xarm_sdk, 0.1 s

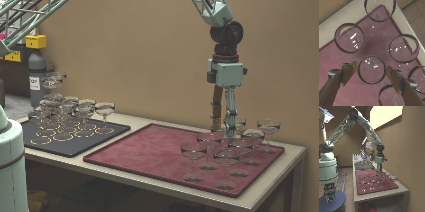R 675 -510 891, 0 0 -100, -74 -67 0, 98. Base. Camera -1003 -1030 1459, 88 40 -27, 42 -91 1
arm.set_servo_cartesian([675.2, -510.4, 891.1, 179.9, 0.2, -47.9])
arm.set_gripper_position(473)
base.move(0.0, 0.0, 0.0)

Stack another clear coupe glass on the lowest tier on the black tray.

arm.set_servo_cartesian([675.3, -510.4, 891.1, 179.9, 0.1, -47.9])
arm.set_gripper_position(359)
base.move(0.0, -0.1, 0.0)
